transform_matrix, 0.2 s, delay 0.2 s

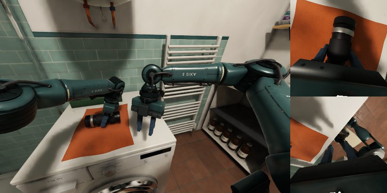R 369 -110 98, -17 17 -97, -68 -73 0, 37. L 557 58 35, 3 43 -90, 100 -6 0, 62. Base. Camera 116 -28 386, 84 -27 -47, -31 -95 0
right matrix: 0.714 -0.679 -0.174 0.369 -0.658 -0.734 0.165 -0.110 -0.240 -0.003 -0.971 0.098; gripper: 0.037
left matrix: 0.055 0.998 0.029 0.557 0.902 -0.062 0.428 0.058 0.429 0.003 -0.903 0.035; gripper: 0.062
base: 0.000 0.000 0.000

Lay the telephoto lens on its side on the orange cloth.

right matrix: 0.714 -0.679 -0.174 0.368 -0.658 -0.734 0.166 -0.111 -0.240 -0.004 -0.971 0.098
left matrix: 0.055 0.998 0.029 0.556 0.901 -0.062 0.429 0.057 0.430 0.003 -0.903 0.033; gripper: 0.056
